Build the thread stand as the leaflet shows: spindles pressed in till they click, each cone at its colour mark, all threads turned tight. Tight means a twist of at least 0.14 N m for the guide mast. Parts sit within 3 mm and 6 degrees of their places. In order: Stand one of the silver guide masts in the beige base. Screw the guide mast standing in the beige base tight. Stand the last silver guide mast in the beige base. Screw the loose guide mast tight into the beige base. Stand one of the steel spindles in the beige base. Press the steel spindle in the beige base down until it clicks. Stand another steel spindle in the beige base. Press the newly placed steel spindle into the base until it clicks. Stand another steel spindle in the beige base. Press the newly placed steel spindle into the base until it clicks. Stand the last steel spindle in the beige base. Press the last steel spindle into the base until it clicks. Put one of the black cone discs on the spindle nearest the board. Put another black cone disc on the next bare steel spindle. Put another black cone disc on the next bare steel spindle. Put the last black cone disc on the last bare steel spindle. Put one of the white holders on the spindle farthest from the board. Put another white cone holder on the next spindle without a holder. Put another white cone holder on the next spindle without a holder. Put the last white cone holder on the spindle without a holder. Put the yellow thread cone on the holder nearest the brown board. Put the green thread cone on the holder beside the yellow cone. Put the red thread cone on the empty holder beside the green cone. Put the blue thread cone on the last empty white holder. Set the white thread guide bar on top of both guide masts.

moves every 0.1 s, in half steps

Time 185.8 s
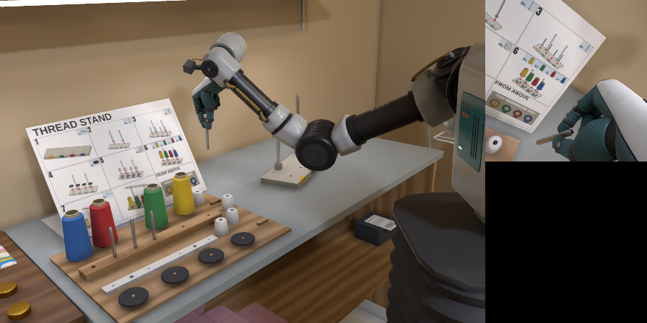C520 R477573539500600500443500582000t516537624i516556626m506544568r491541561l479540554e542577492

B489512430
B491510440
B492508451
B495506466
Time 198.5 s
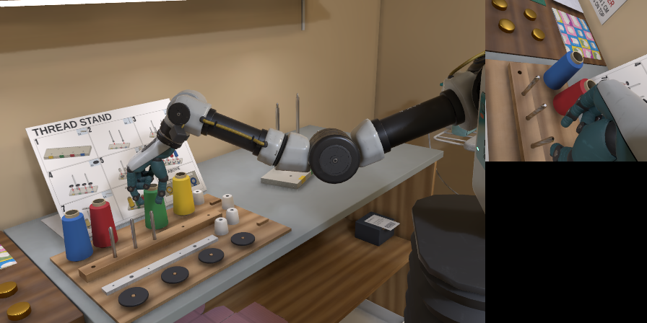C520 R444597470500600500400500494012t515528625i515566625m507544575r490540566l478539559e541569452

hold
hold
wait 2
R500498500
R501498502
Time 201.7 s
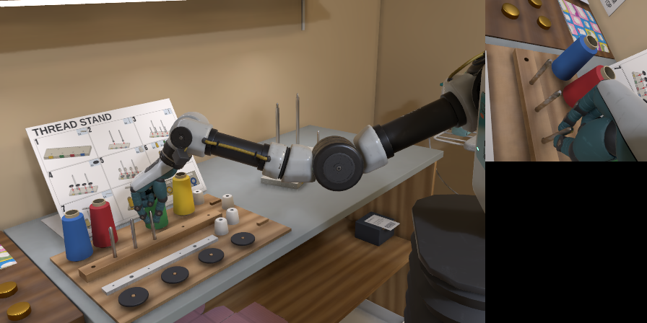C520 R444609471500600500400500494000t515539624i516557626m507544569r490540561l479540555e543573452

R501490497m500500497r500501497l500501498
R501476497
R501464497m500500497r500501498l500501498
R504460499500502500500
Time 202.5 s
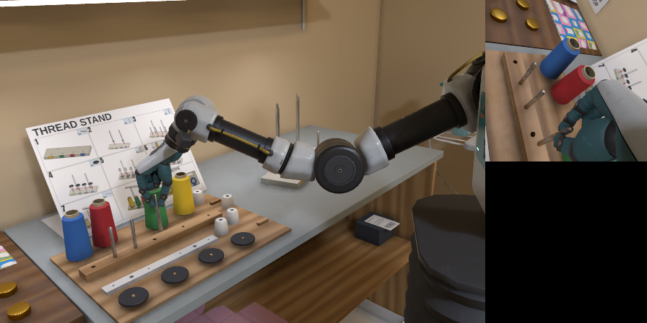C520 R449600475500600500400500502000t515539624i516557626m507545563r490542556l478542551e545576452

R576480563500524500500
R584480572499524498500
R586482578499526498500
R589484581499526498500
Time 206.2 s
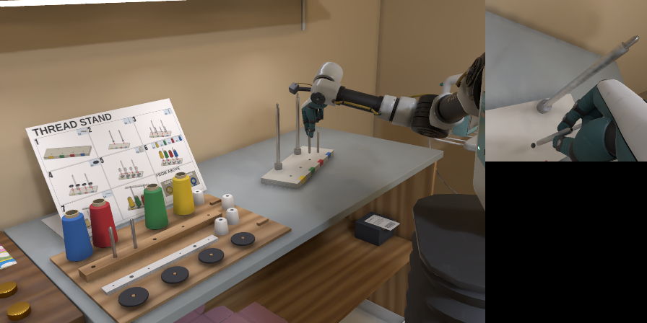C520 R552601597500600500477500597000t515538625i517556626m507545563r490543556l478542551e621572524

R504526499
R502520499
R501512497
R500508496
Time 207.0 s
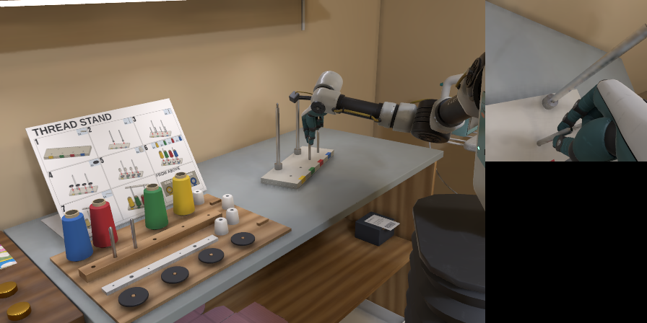C520 R552607597500600500476500597000t515538625i517556626m507545563r490543556l478542551e620575523

hold
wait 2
Rt503510497
hold
R501500497
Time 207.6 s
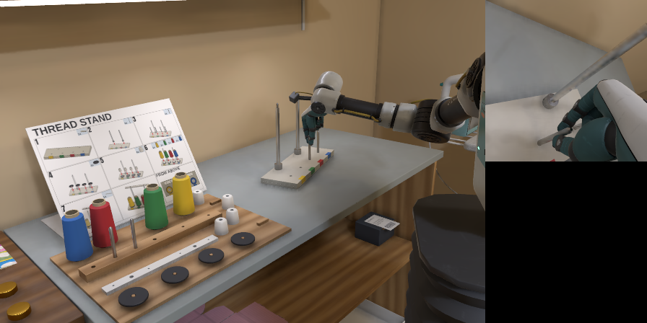C520 R552607597500600500476500597000t516538625i517556626m507545563r490543556l478542551e621575523

R503502497t500505499i500496499
Rt499500500i500499500
Rt499498500i500502500
Rt500496500i500504500
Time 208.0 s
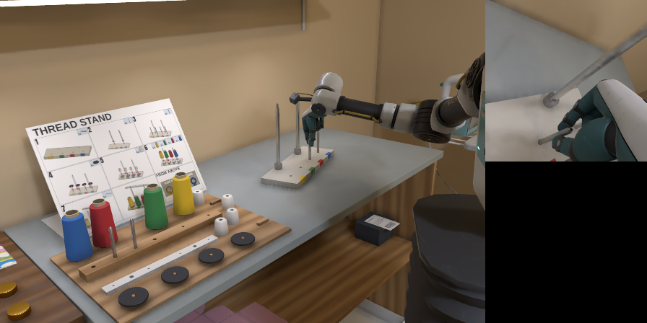C520 R552608597500600500476500597000t516537625i516558626m507545563r490543556l478542551e621575523

Rt500492499i499507499m500500502r500499502l500499501
Rt500493499m500497504r501496504l501497503
Rt499496500i499503500m500500505r500499505l500498504
Rm500498505r500499503l501499506
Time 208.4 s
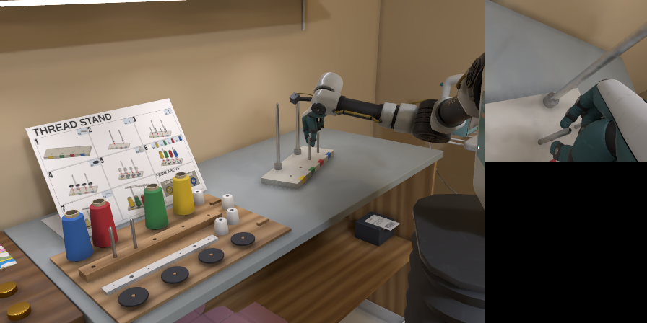C520 R552608597500600500476500597009t515529624i515564625m507543566r490540559l478540553e621575523

R493494494t500501500i500499500m499500507r500501505
R484490491l501500504
R476492483l500500502
R479500474m500501502r500500502
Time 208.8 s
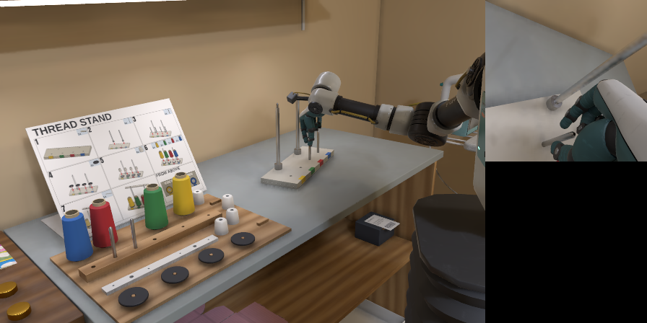C520 R549607596500600500476500597008t515530624i516564625m506543573r490541564l479540559e618577522

R487510471
R496518478r500499501l500499501
R500520489r500499501
R500516496
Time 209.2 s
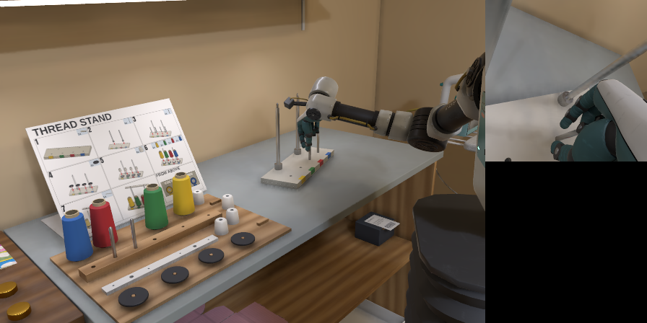C520 R547611592500600500476500597008t515531624i516564625m506544574r490540566l478539560e617580520

R501512497
R501514497
R503520497
R501522497m500500501
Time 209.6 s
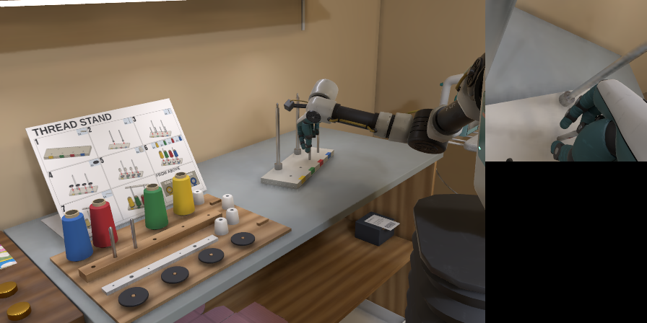C520 R547612592500600502476498597008t515531624i516563625m506544573r490540565l478539560e617580520

R501522497
Rr499500502
hold
Rm500500502
R500520496
R500518496t500498500i500502500m500500503
R500502496
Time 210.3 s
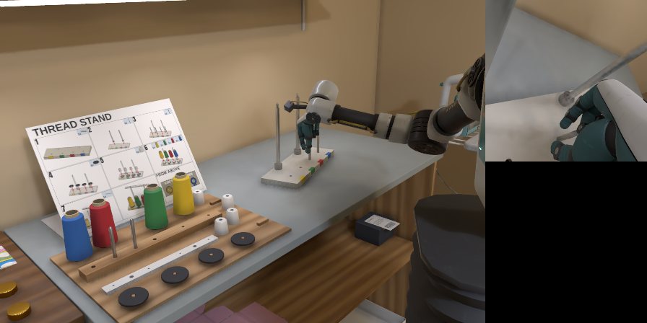C520 R547612592500600503476498597008t515530624i516564625m506543573r490540565l478539560e617581519

R500482496t500498500i499502500
R501452497r500500502
R501426497t500499500i499501500
R500424496t500499500i500501500m500500499r500500499
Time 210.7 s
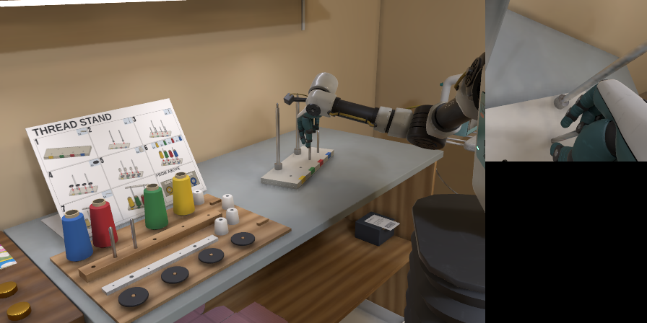C520 R547605593500600500477500597011t515528624i515565625m506544576r490540568l478539560e618577522

R501442491
R497466475498498501500
R492480456498494501500m500500499
R483490423500488500500
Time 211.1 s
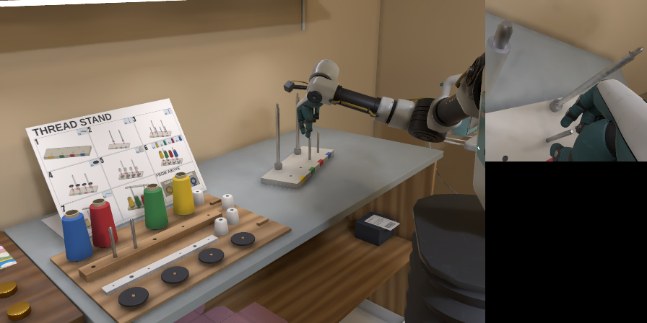C520 R547597588500600500475500597012t515528624i515566625m506544575r490540566l478539560e619574523

R475492398500484500500
R465492383500480500500
R457492384498478501500
R453496400498478501500
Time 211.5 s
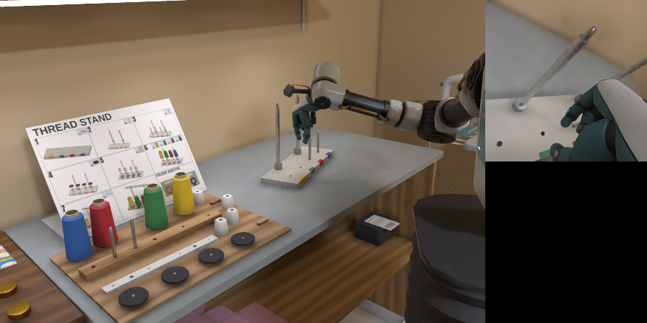C520 R541596568500600501463499593012t515528624i515566625m506544575r490540566l478539560e623576522

R453498424498478501500
R462500452499484498500
R471498470499488498500
R485498484
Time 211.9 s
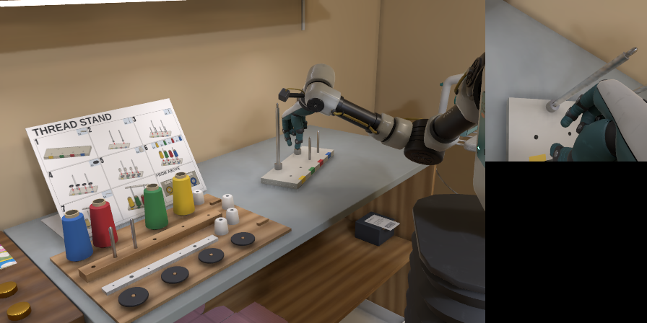C520 R533597557500600500453500588012t515528624i515566625m506544575r490540566l478539560e613587515

hold
R501496497
hold
hold
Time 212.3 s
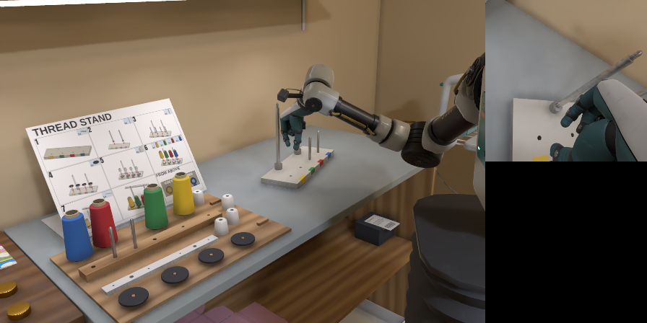C520 R532597557500600500452500588012t515528624i515566625m506544575r490540566l478539560e612587514

B502504500
B508514500
B516528499
B522541499
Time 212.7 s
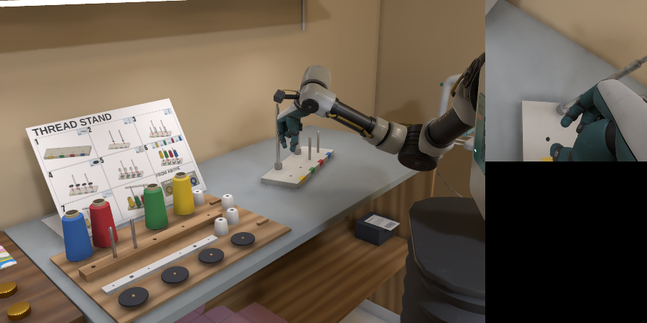C520 R528597551500600499452500588012t515528624i515566625m506544575r490540566l478539560e607588510

B526547499
B525546499
B521537499
B513524500
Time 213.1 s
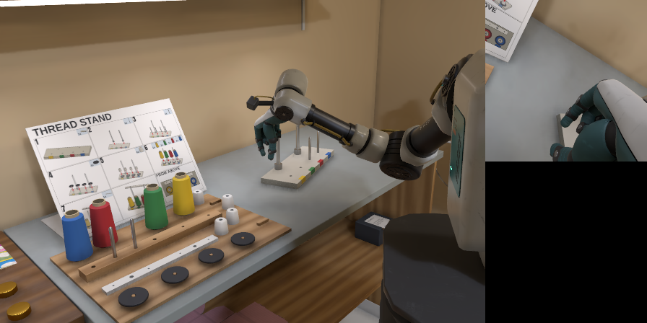C520 R512596536501600500452500588012t515528624i515566625m506544575r490540566l478539560e593588496

hold
hold
hold
hold
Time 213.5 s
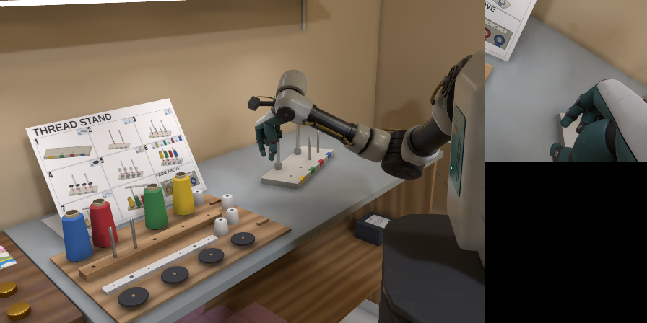C520 R513597537500600499452501588012t515528624i515566625m506544575r490540566l478539560e593587495

hold
hold
hold
hold
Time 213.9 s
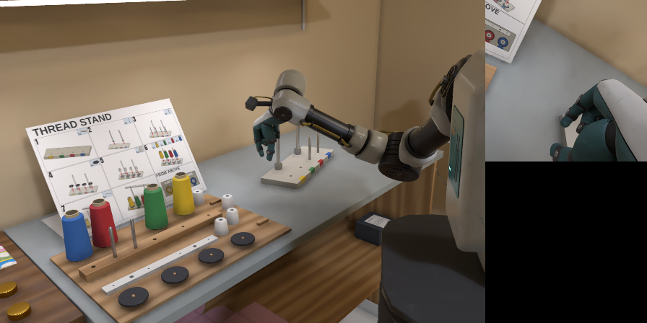C520 R512597536500600500452500588012t515528624i515566625m506544575r490540566l478539560e592588494

hold
hold
hold
R487496484500494500500
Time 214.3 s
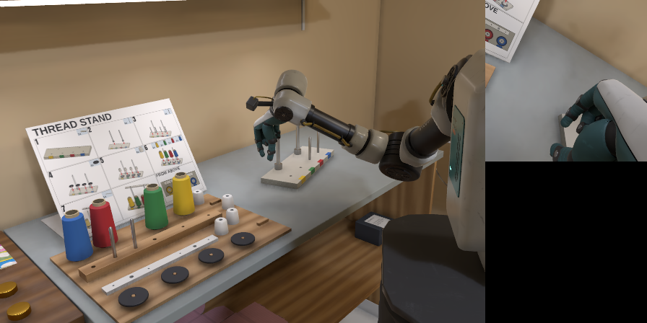C520 R512597536500600500452500588012t515528624i515566625m506544575r490540566l478539560e592587494

R471496469500488500500
R449496445500480500500
R431496428502474499500
R414494411501466502500
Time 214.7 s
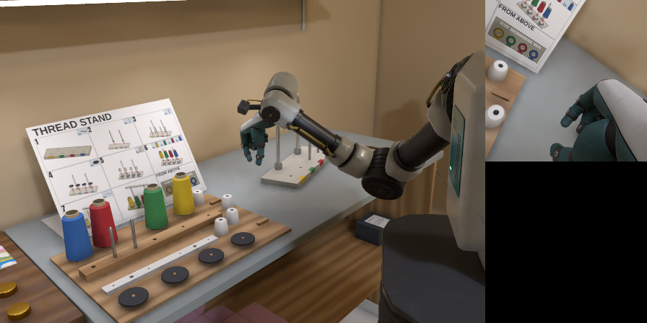C520 R501597525500600500440500580012t515528624i515566625m506544575r490540566l478539560e580594486

R405494404500462500500
R401492401500458500500
R401492399500458500500
R401492399501456502500
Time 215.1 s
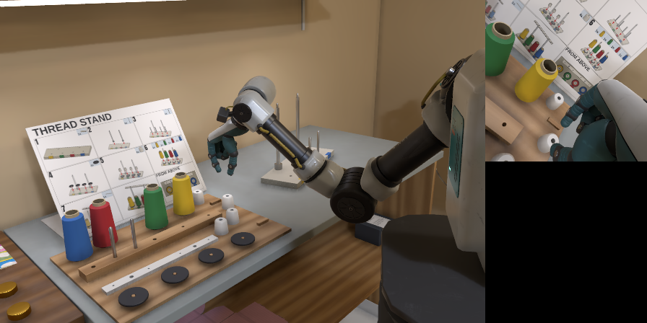C520 R482596506500600500420501560012t515528624i515566625m506544575r490540566l478539560e558599467

R401492399501458502500
R401494401500458500500
R399494400500456500500
R397494401500456500500
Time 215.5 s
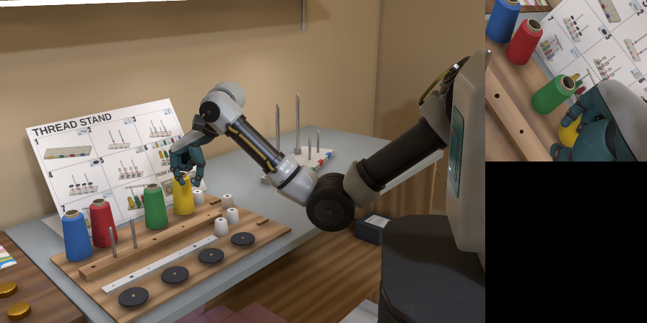C520 R462595487501600500406501534012t515528624i515566625m506544575r490540566l478539560e542594451

R400494402501456502500
R403494405499456503500
R409498411499458503500
R424502426501466502500
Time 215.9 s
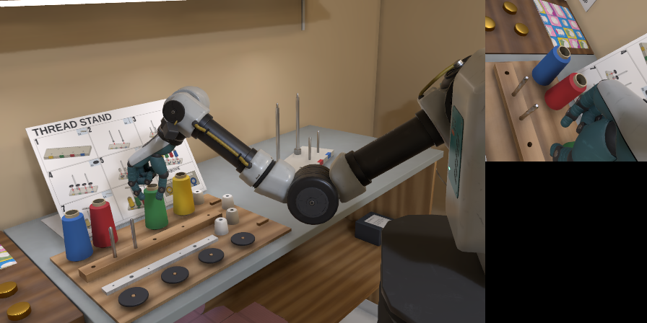C520 R443595469501600500400501506012t515528624i515566625m506544575r490540566l478539560e531585441

R440506440501474502500
R461508460501482502500
R480510476498490501500
R492506490
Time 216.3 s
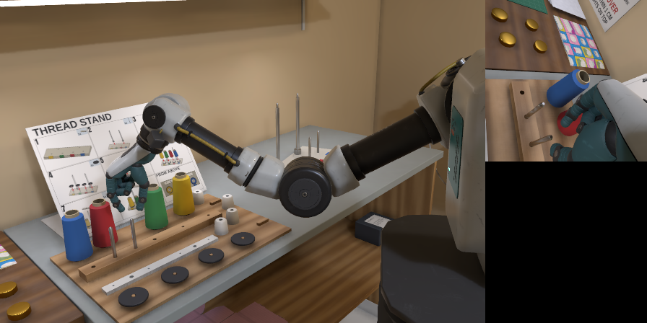C520 R436597462500600500400500494012t515528624i515566625m506544575r490540566l478539560e526579437

hold
R501498497501500502500
hold
hold
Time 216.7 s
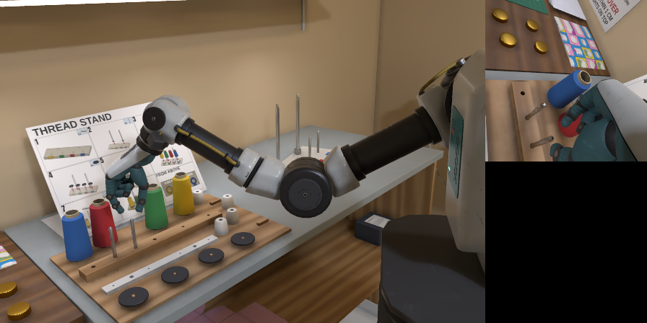C520 R435598462500600500400500494012t515528624i515566625m506544575r490540566l478539560e527579437

R502510499
R502526499
R502544499
R501546497t500501500i500499500
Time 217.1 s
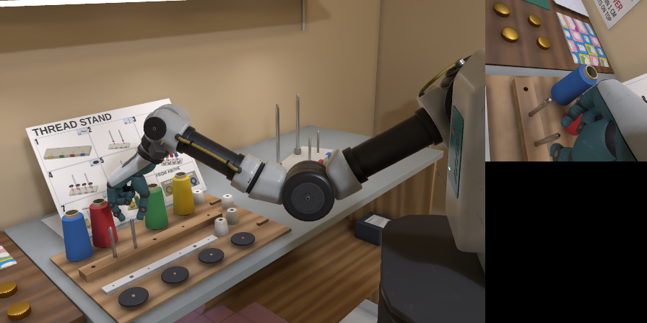C520 R435604462500600500400500494012t515528624i515566625m506544575r490540566l478539560e528581437

R503540497t500505499i500496499m500500499r500500499l501501499
R503526497t500503500i500498500m500500499l501500500
Rt500504499i500497499l501500499
Rt500499501i500500501m500500501l500500501
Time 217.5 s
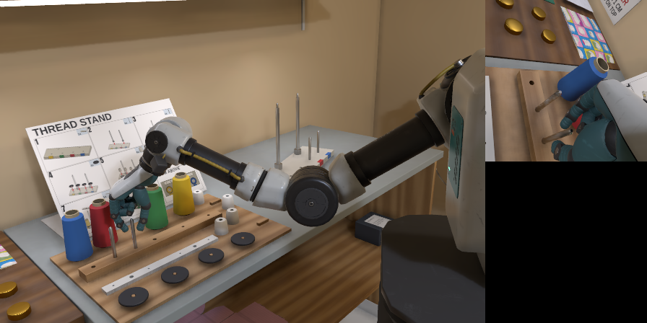C520 R435609462500600500400500494007t515531624i515563625m506544574r490540566l479539559e529584437

Rt500502500i500498500m499500500l500501500
Rt500503501i500498501m500500501l500500501
Rt500505500i500495500
Rt500505500i500495500
Rt500506500i501494500
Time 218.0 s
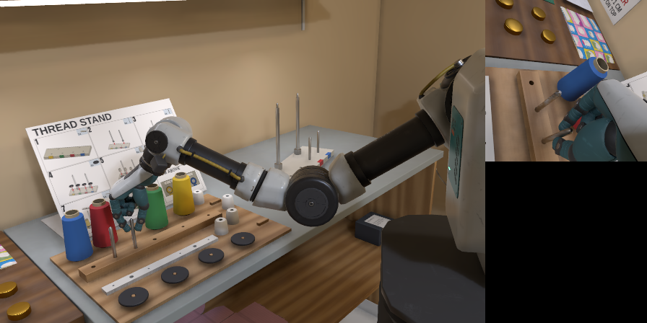C520 R435609462500600500400500494000t515536625i516558626m506544575r490540566l478539560e529584437

Rt500505500i501495500
R501498497t500501499i500498499
Rt501505497i501494497m500500498r500500499l500500498
Rt501509496i501491496m500500497r500500497l501500497
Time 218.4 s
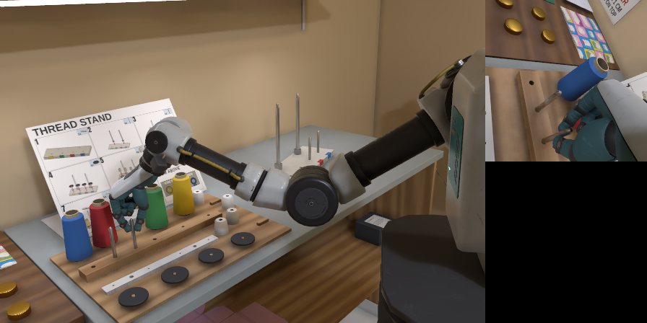C520 R435609462500600500400500494000t515537624i516556625m506544574r490540565l478539559e529584437

Rt501509497m500500497
Ri501493498m500500497r500500497l501501497
Rm500500497r500500497
Rm500500497l501501498
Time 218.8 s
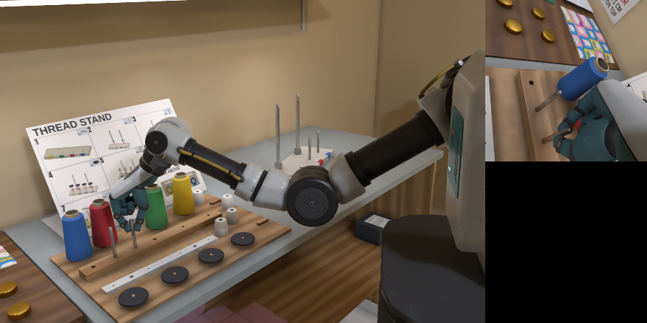C520 R435609462500600500400500494000t515538624i516556625m506544570r490540561l479540555e529584437

Rm500500497r500501497l500500498
R501494497
R502482499i501492497m500500497r500501497l500500498
R502468499
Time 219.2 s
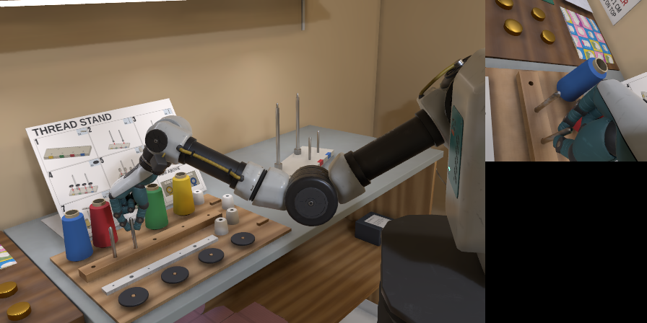C520 R435608462500600500400500494000t515538624i516556625m507544566r490541558l478540553e529583437

R504458499500502500500m500500497r500501498l500501498
R509456501500508500500
R524458512500516500500m500501498r500501499
R541464529500524500500
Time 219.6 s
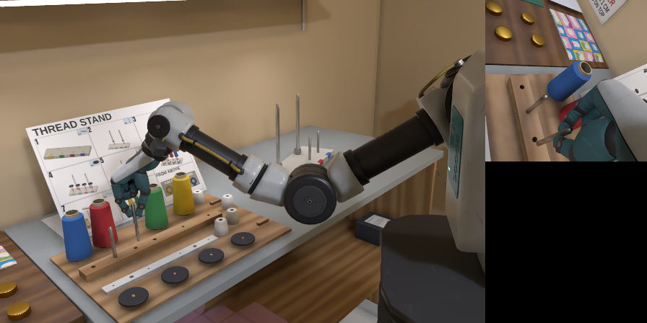C520 R438600464500600500400500501000t515538624i516556625m507545564r490542557l478541552e529582437

R564472548500530500500
R580476563501534497500m500500499r500501499l500501499
R590480572499538498500
R591484578499540498500
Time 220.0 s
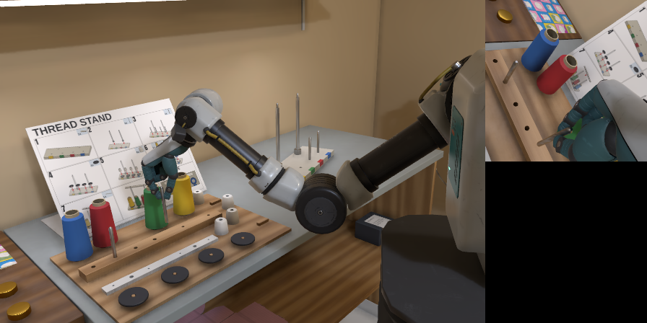C520 R451596475500600500402500522000t515538624i516556625m507545563r490543556l478542551e535590441

R589488581500538500500
R588488582502538499500
R588490582501538497500
R588490584499540498500
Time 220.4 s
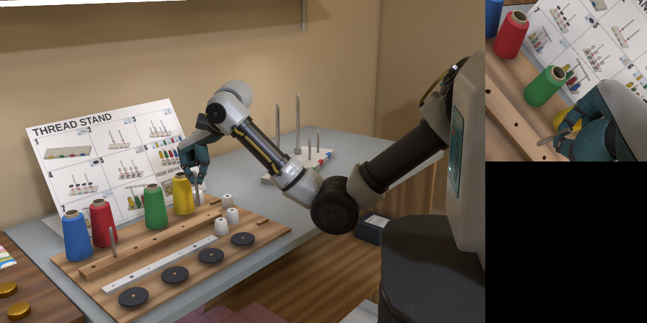C520 R470595493500600500413500549000t515538624i516556625m507545563r490543556l478542551e544596451

R586492583499540498500
R588494584502540499500
R586496583502540499500
R588496582500540500500
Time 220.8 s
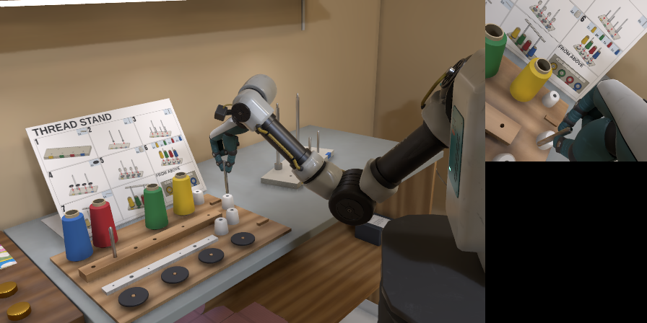C520 R487594510500600500430500571000t515538624i516556625m507545563r490543556l478542551e557599465

R588496582500542500500
R588496582499542498500
R587498580501542497500
R587498580502540499500
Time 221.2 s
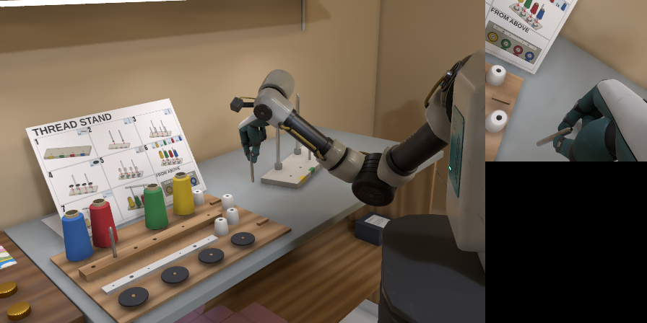C520 R504595527500600500453500588000t515538624i516556625m507545563r490543556l478542551e573596481

R586498583500540500500
R586498584500540500500
R583498588500542500500
R582500588502540499500
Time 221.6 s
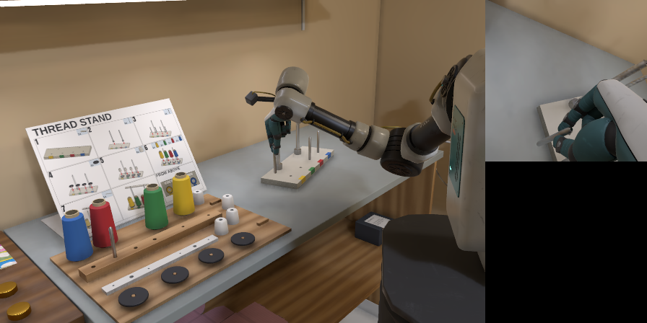C520 R521595544500600500478500598000t515538624i516556625m507545563r490543556l478542551e593585496

R577498592500540500500
R575498593500538500500
R567500594500538500500
R560502593502536499500
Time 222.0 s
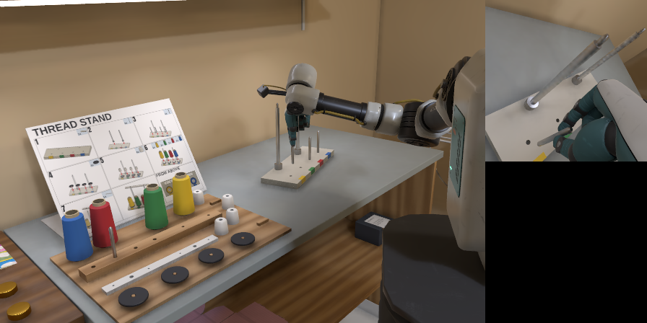C520 R535596563500600499504501600000t515538624i516556625m507545563r490543556l478542551e605571504

R546506585502534499500
R539506577502530499500
R524512557502524499500
R514512537502518499500
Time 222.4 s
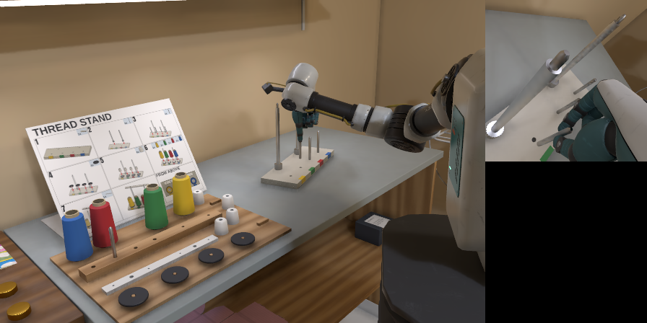C520 R541598577500600499522501598000t515538624i516556625m507545563r490543556l478542551e597573503

R507512517502512499500
R502506506502508499500
R500502500
hold
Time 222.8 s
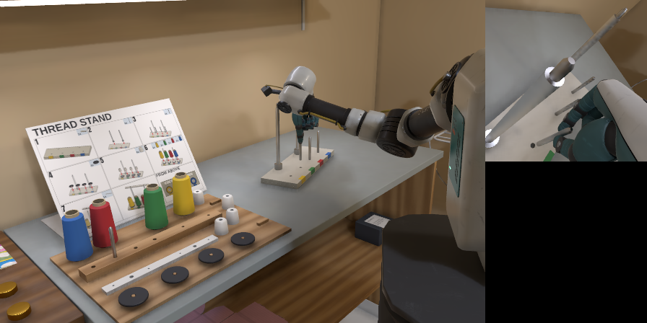C520 R542600580500600500528500596000t515538624i516556625m507545563r490543556l478542551e592575502

hold
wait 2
R500496496500502500500
hold
hold
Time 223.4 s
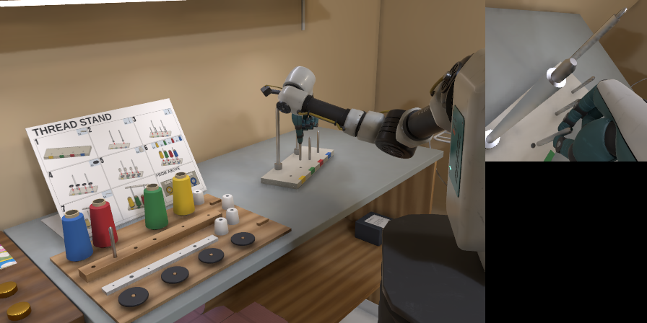C520 R542600580500600500529500596000t515538624i516556625m507545563r490543556l478542551e592576502

hold
R503508497
R503520497
R503526497
R501520497
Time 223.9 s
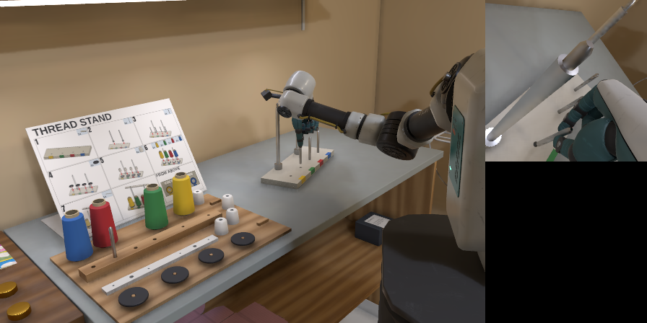C520 R542604580500600500529500596000t515538624i516556625m507545563r490543556l478542551e592577501

R501514497
R501508497
R501504497
R501504497
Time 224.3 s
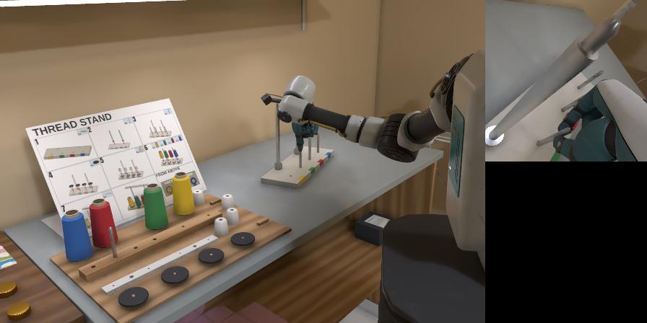C520 R542606580500600500529500596000t515538624i516556625m507545563r490543556l478542551e592578501

hold
hold
hold
R501492497
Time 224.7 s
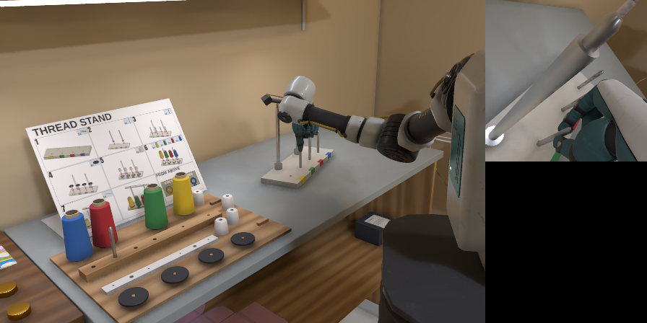C520 R542607580500600500529500596000t515538624i516556625m507545563r490543556l478542551e592578501

R501484497
R501480497
R501478497
hold
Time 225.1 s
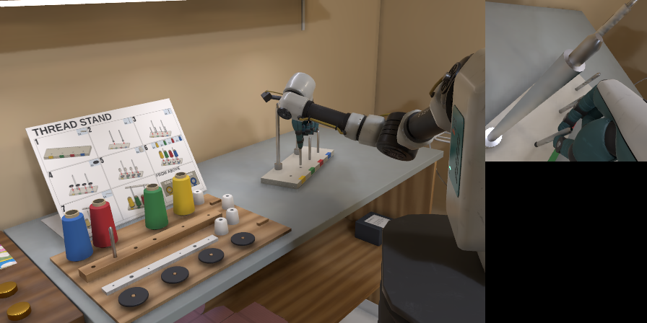C520 R542604580500600500529500596000t515538624i516556625m507545563r490543556l478542551e592577501

hold
hold
R501504497
R503510497
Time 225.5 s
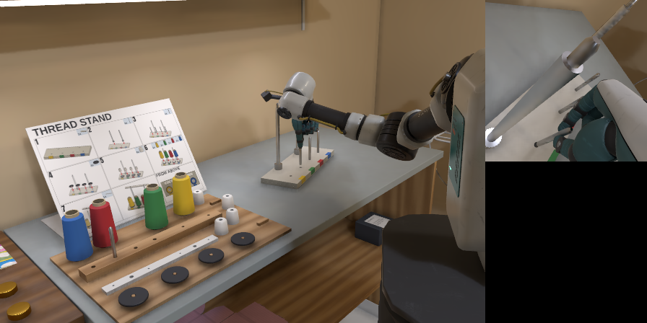C520 R542604580500600500529500596000t515538624i516556625m507545563r490543556l478542551e592577501

R503512497
R503506497
R501504497
R501504497
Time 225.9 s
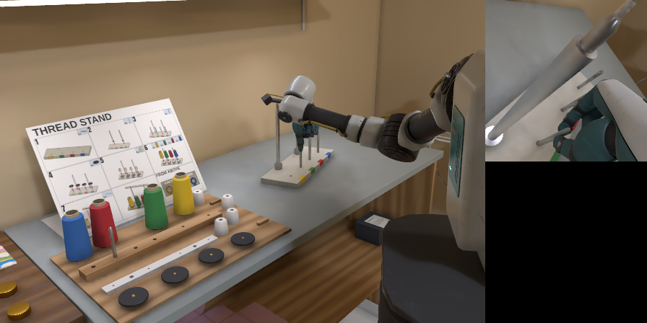C520 R542607580500600500529500596000t515538624i516556625m507545563r490543556l478542551e593578501

hold
hold
hold
R500500494
R499502492t501506498i501494498
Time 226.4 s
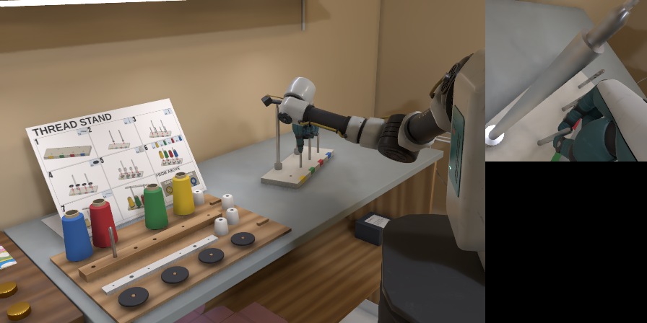C520 R542608579500600500529500596000t515538624i516556625m507545563r490543556l478542551e593578500

Rt500502500i500498500
Rt500499500i500501500
Rt500497500i500503500
Rt500495500i499505500
